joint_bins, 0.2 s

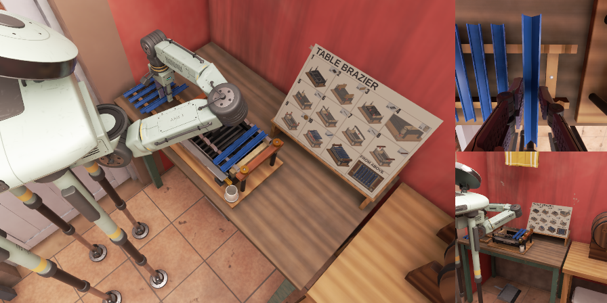R joints 25 108 -79 133 111 -86 93, 465 240 96, 1 0 -100, 27 -96 0, 21. Torso joints 618. Base. Camera 281 -621 1022, 25 48 -84, 89 -46 0

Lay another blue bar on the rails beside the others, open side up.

150 130 151 128 143 114 113 34 128 128 128 128
